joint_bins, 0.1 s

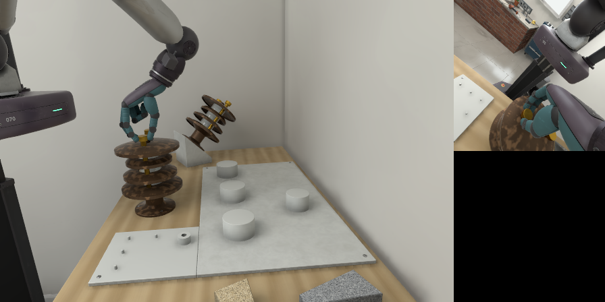R joints 13 54 53 103 149 -83 32, 358 131 1035, 0 0 -100, -91 -42 0, 18, tips 16 30 125, 23 62 125, 6 63 126, -10 42 56, -22 42 51. Torso joints 835. Base. Camera 771 -494 1197, -29 91 -28, 95 29 -5

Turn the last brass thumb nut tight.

121 128 130 130 115 122 113 52 128 127 128 128 130 128 128 130 128 128 128 128 128 128 128 128 128 128 128
